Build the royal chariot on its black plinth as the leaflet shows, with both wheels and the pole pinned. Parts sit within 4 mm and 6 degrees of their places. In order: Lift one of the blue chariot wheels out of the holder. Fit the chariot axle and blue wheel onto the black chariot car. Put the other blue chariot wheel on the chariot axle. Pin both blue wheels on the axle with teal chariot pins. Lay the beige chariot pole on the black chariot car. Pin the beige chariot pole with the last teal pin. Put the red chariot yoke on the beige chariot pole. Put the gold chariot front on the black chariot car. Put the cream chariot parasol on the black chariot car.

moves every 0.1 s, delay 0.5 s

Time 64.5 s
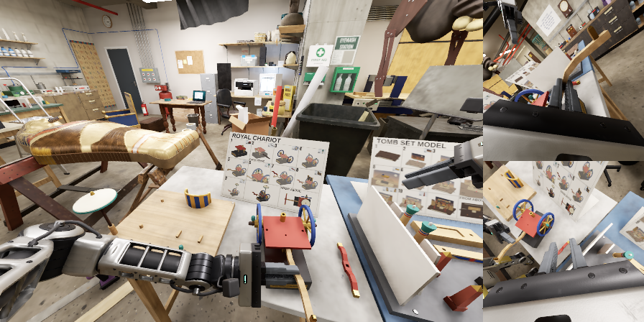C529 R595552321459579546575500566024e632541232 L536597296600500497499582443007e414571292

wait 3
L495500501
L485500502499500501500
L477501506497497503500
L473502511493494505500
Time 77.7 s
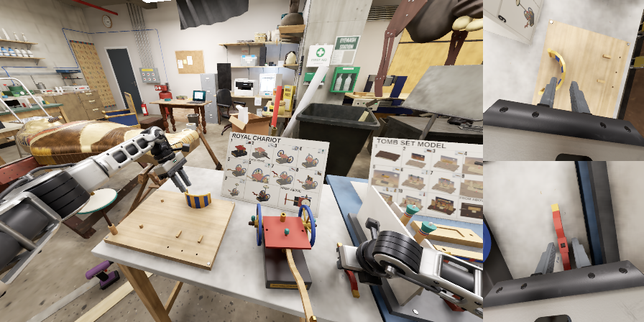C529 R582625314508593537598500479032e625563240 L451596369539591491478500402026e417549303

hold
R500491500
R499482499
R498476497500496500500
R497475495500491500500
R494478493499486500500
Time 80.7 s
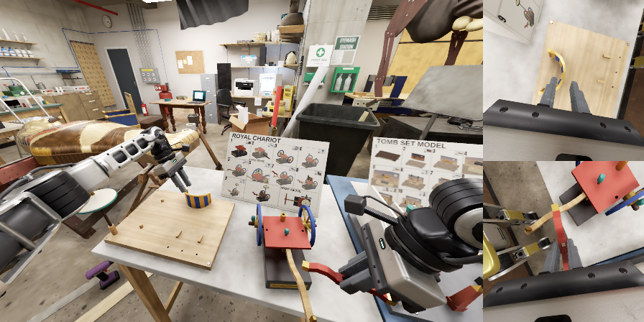C529 R551584286467594511537503593015e629548242 L451596369539591491478500402026e417549303

R489513493501494501500
R496510497
R499504499500499500500
R500501500
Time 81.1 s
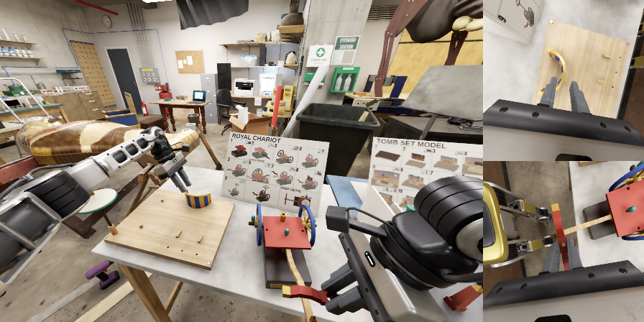C529 R538580277464593504511500599015e624549251 L451596369539591491478500402026e417549303

hold
hold
R501502500
R501504501
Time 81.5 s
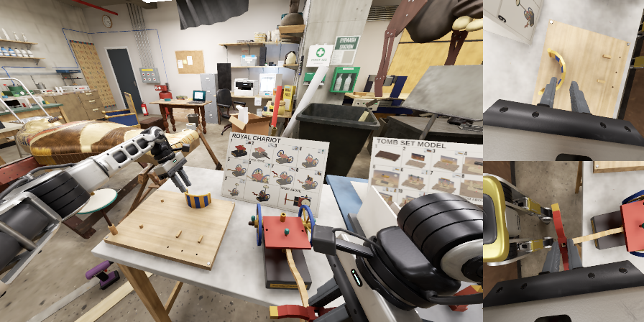C529 R534584274463593502502499600015e622552255 L451596369539591491478500402026e417549303

R500506501
R500506500
R500505500e500499499
R500505500e501498499
R500505500
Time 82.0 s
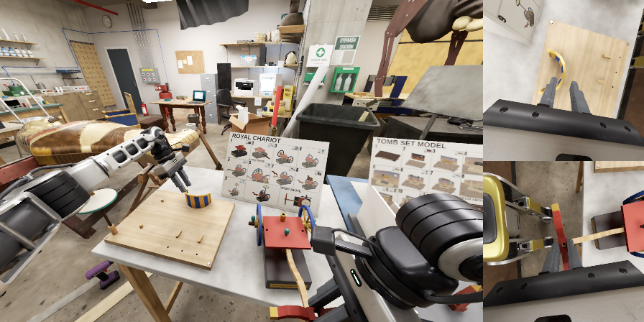C529 R534584274463593501502499600015e622552254 L451596369539591491478500402026e417549303

R500505500
R500505500
R500505500
R500505500
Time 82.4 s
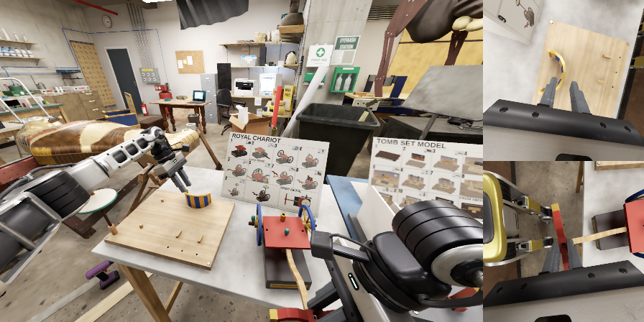C529 R534586275463593501502499600015e622553254 L451596369539591491478500402026e417549303

R500505500
hold
hold
hold
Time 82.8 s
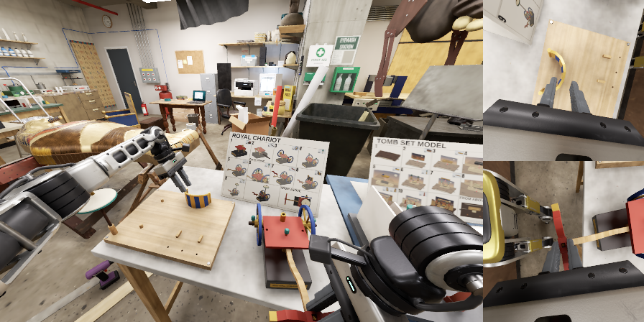C529 R534589275463593501502499600015e622553253 L451596369539591491478500402026e417549303

R500500500500500500517 L503508499
L507515499
L508518498
L507517498
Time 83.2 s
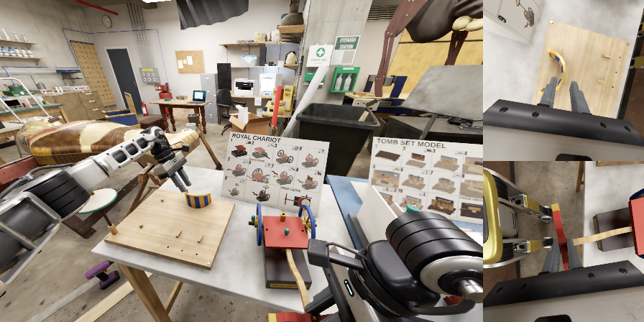C529 R534590275463593501502499600015e622554253 L451596369539591491478500402026e417549303

L506515498
L505512499
L504507499
hold
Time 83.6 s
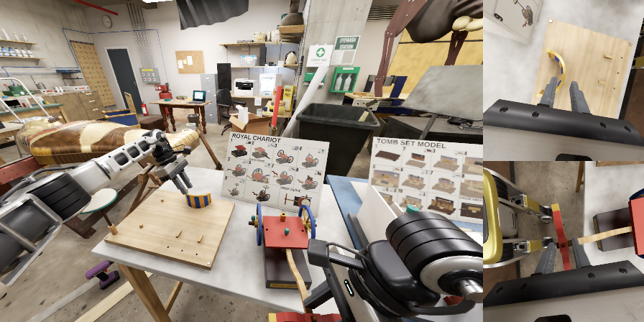C529 R534590275463593501502499600032e622554253 L453599369540591491478500402026e417551303

L500500500
hold
L500500500500500500474
L500500500
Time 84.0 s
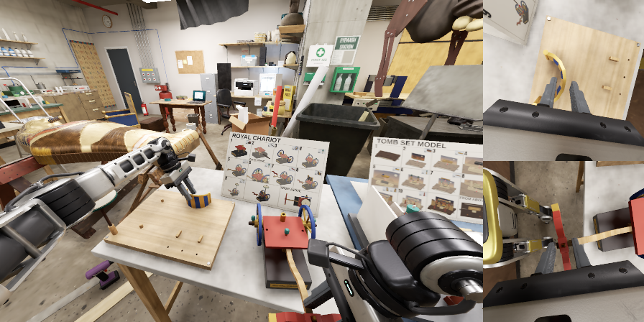C529 R534590275463593501502499600032e622554253 L456606368539591491478500402026e418554303

hold
hold
hold
hold
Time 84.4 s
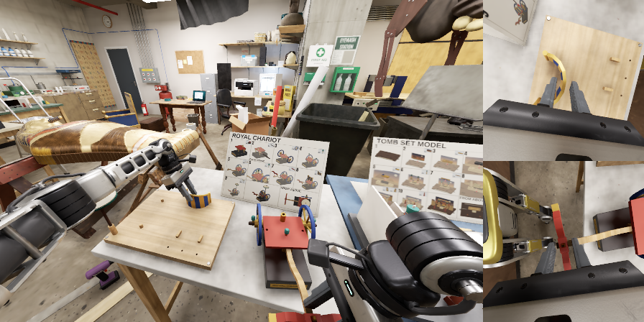C529 R534590275463593501502499600032e622554253 L456607368539591491478500402026e418554303

R504492500 L500492500
R507483500 L500483500
R511475500 L502475499
R515471503500501500500 L506471496499500499500
R523473513501506502500 L516467489499499498500
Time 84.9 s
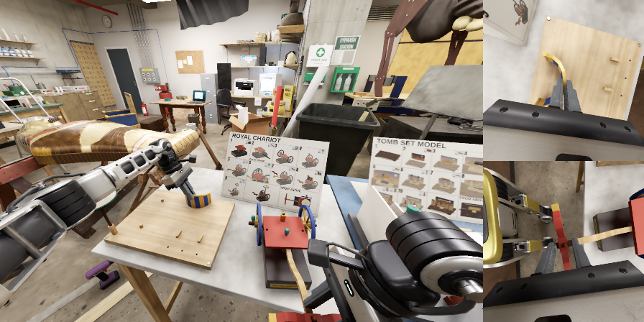C529 R534590275463593501502499600032e622554253 L456607368540591491478500402005e418554303

R529477524502511504500 L525465482498499497500
R535479530502515505500 L531463478498498497500
R538481534502517505500 L532463478498498497500
R539481534502518505500 L533465477498498496500
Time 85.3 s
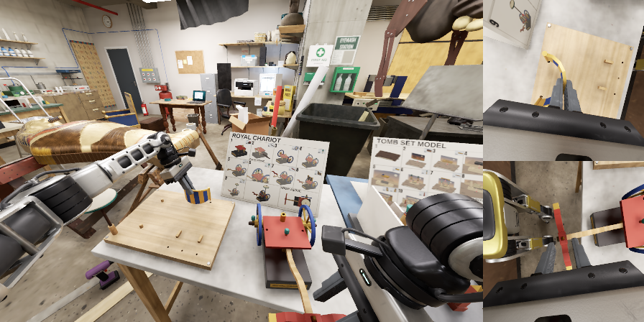C529 R538582275463593501502499600032e624550251 L457599368539591491478500402005e417552303

R540480534503518505500 L535466477498498496500
R540480533503517506500 L537469476499499496500
R541480533503517506500 L539472475499500496500
R542480533503518505500 L541476475500500496500
